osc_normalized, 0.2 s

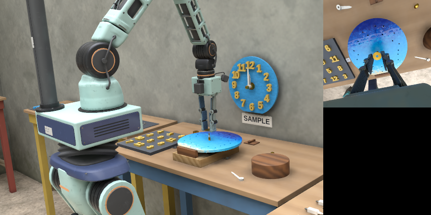R 461 -11 113, -1 0 -100, 5 -100 0, 29. Base. Camera -623 -1126 535, 60 77 -21, 77 -63 -8

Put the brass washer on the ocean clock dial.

[-0.003, -0.004, -0.050, -0.003, -0.005, -0.001, 0.70, 0.000, 0.000, 0.000]
